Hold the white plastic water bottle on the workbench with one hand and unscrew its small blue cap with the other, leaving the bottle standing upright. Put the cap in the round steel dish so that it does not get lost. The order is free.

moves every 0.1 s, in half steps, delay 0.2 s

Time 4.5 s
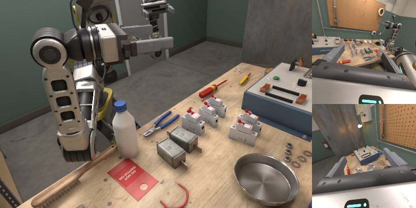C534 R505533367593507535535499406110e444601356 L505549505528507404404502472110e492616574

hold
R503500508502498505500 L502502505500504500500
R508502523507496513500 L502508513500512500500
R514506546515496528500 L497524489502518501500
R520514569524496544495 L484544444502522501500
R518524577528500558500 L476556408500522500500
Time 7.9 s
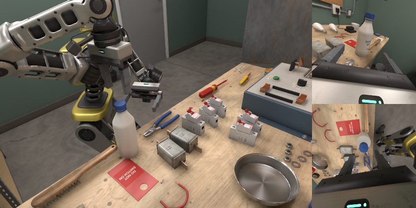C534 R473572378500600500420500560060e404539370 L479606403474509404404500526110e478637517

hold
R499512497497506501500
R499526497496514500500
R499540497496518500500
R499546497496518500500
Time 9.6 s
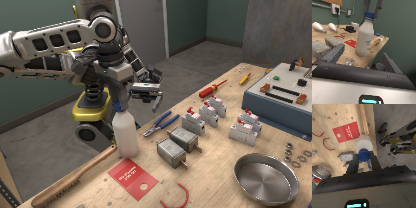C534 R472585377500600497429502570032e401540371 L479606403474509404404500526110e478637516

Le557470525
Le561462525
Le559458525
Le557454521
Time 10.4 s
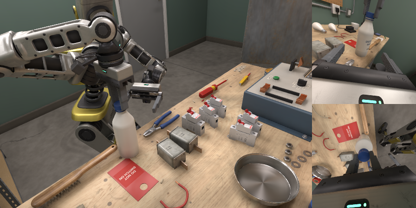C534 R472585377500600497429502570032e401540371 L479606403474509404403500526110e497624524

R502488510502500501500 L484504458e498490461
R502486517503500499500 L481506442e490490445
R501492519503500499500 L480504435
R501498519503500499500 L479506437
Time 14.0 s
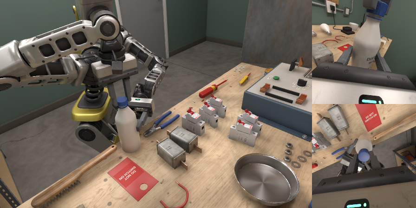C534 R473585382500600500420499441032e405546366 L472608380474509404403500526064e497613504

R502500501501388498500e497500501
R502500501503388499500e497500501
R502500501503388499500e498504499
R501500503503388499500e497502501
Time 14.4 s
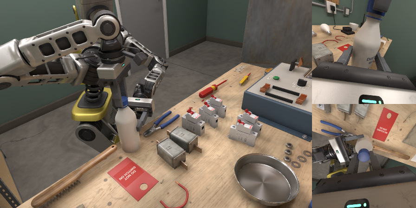C534 R473584382499600499498499400032e405546366 L472608380474509404403500526064e497613504

R501500503503386499500e498504499
R501500503503386499500e498504499
R501500503504388500500e497500501
R501500503504388500500e500502500
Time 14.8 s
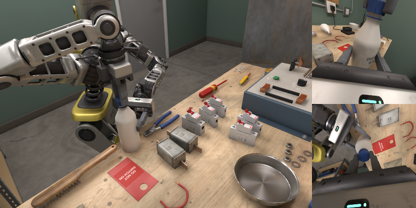C534 R473584382500600498565499424032e405546366 L472608380474509404403500526064e497613504

R501500503504388500500e503508495
R501500503504388500500e502506496
R501500503502388501500e501502498
R500500504502388501500e500500500
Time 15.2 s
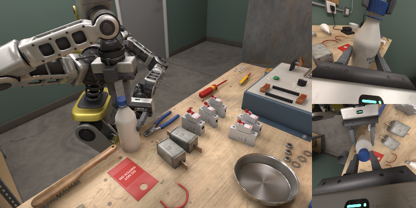C534 R473584382500600499600500495032e405546366 L472608380474509404403500526064e497613504

R501500503504388502500e500498500
R499500502504388502500e501502498
R499500502502390501500e505514491
R499498502502404501500
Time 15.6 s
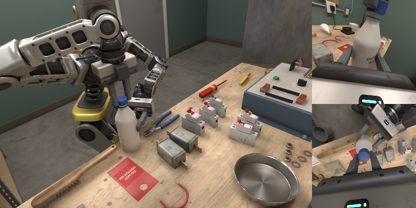C534 R473584382500600499572501569032e405546366 L472608380474509404404500526064e497613504

R500494500502426501500e516528479
R500484500500458500500
R500476500
R500482500500498500500
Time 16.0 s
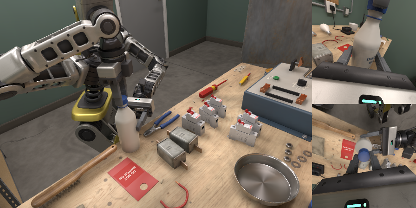C534 R473583382500600500517500598032e407551363 L472608380474509404404500526064e497613504

hold
hold
hold
R513492493500504500500e503480506 L500500500500500500521
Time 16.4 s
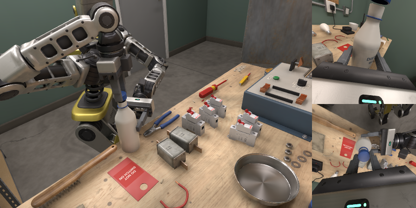C534 R473580382500600500515500599032e408550362 L472608380474509404404500526064e497613504

R533484485499506497500e511464510 L500500500500500500540
R564484473492512489500e531466501 L502498501498500499534
R592492458488516480500e547480488
R608502449487518477500e558488483 L500500500
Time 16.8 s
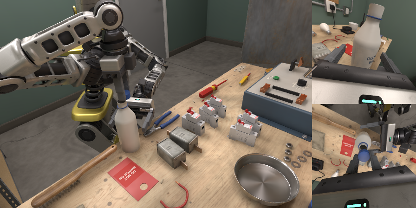C534 R477578380501600499518501598032e410547363 L472608380474509404404500526110e497613504

R615510445487516477500e563490483
R617516446489516478500e567492485 L502500510
R616520448491514479500e566492490 L507498522
R616526448492514480500e566492494 L513494541
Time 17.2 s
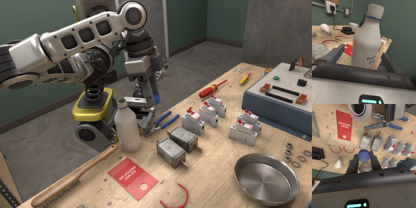C534 R500579370516598489530506595032e422543361 L472608380474509404404501526110e497613504

R614530447492512480500 L516488556
R611534448495512484500 L519486567
R608538449498512487500 L518482568
R607544450500512491500 L518476568
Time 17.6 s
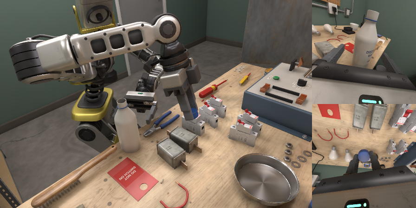C534 R524584359526595482540506591032e437540359 L475606390474509404403501526110e499615511

R604550453503512495500 L518470564e523488560
R601556454505514496500 L516468556e521482550
R598560456503514495500 L512470545e517484541
R586562462503512495500 L507478531
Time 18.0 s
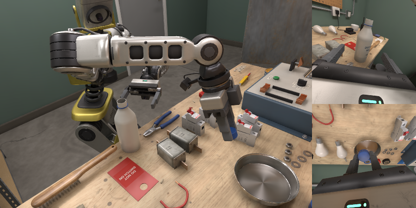C534 R546594349528594481548503587032e456538363 L479601404474509404403501526110e503615525

R569558468502510496500 L504486518
R545544479 L501492507
R529528488
R514512496
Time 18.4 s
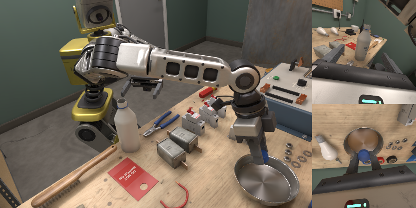C534 R563607342529594480556501583032e476545369 L480597410474509404403501526110e505613531

L500500500
hold
hold
R498512499
R500528500
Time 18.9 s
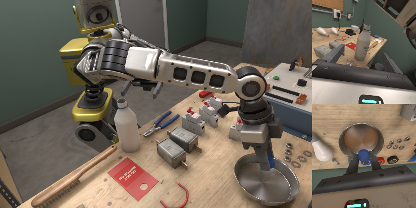C534 R566609341529594480556500583032e480547370 L480597410474509404404501526110e506613531

R500544500
R500550500
R500548500
R500538500
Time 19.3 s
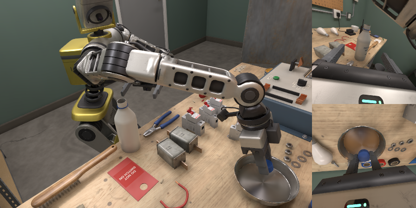C534 R566615341529594480556500583032e481549370 L480597410474509404404501526110e506613531

R500526500
R500516500500500500520
hold
hold
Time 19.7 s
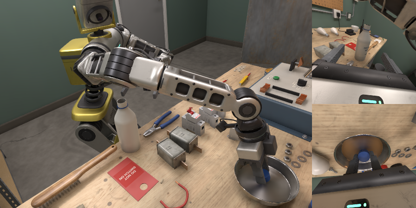C534 R565623341529594480556500583032e482552369 L480597410474509404404501526110e506613531

hold
hold
R500500500
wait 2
R497490501
R495474504
R490452506
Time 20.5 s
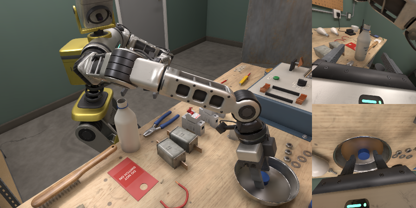C534 R566624341529594480556500583052e482553369 L480597410474509404404501526110e506613531

R486436509500500500520
R484426510
R483422511500500500540
R482424513500500500540
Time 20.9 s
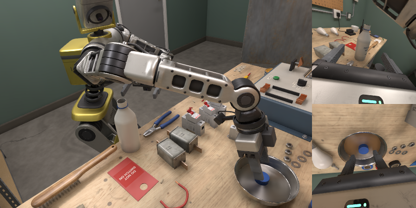C534 R564615342529593480556500583052e479548369 L480597410474509404404501526110e506613531

R483430511500500500540
R486448509500500500540
R492466507502500501524
R496486503
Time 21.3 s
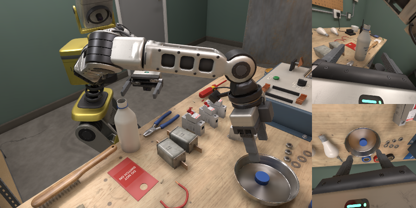C534 R560599344530593480556500583086e473541369 L480597410474509404404501526110e506612532

R500494500500500500500
R500500500
hold
hold
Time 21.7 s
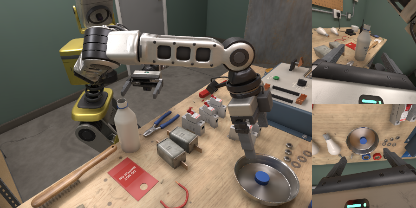C534 R559594345530594481556500583110e471539369 L480597410474509404404501526110e506613531

hold
hold
hold
hold
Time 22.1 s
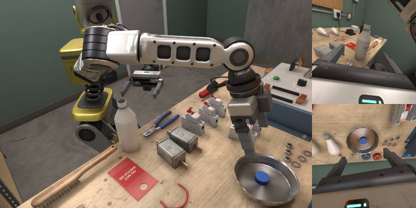C534 R559594345530593480556500583110e471539369 L480597410474509404404501526110e506613531

hold
hold
hold
hold
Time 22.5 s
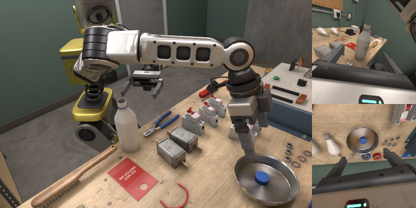C534 R559594345530593480556500583110e471539369 L480597410474509404404501526110e506613532

done
